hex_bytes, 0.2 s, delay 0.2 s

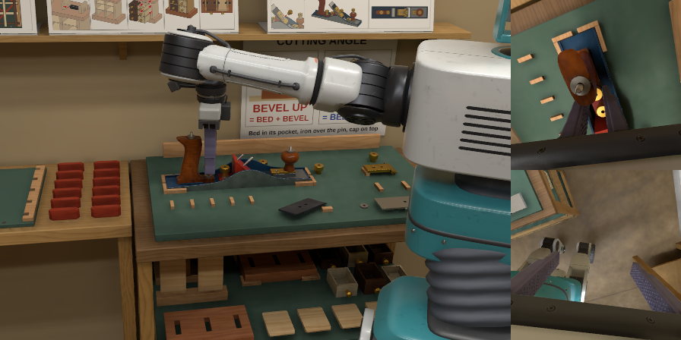R 682 380 1104, 0 100 0, 96 0 -27, 128. L -83 617 1338, 0 100 0, 0 0 100, 23. Base. Camera 682, 2 42 91, 100 -4 0

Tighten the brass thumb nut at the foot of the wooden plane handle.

80080080080080080000080580D8018007FD348B48800800800
